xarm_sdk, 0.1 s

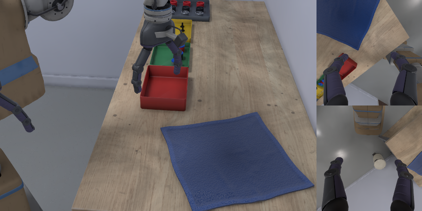R 284 22 1177, 0 0 -100, 0 100 0, 126, tips 0 -74 146, 0 74 147. L 273 417 1155, 1 0 -100, 5 -100 0, 107, tips 0 62 146, 0 -61 147. Camera 851 -51 1603, -63 51 -58, 63 78 0
right.set_servo_cartesian([283.6, 21.6, 1177.4, -179.9, -0.2, -180.0])
right.set_gripper_position(850)
right.move_thumb(0.0, -74.4, 146.1)
right.move_index(0.0, 73.6, 146.7)
left.set_servo_cartesian([273.2, 416.5, 1154.6, 179.8, -0.6, 2.9])
left.set_gripper_position(722)
left.move_thumb(0.0, 62.3, 146.3)
left.move_index(0.0, -61.4, 146.9)

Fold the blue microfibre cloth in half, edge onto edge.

right.set_servo_cartesian([283.4, 21.8, 1177.4, -179.9, -0.1, -180.0])
left.set_servo_cartesian([281.6, 460.1, 1175.0, 180.5, -1.9, 7.3])
left.set_gripper_position(616)
left.move_thumb(0.0, 56.3, 146.3)
left.move_index(0.0, -50.4, 146.9)
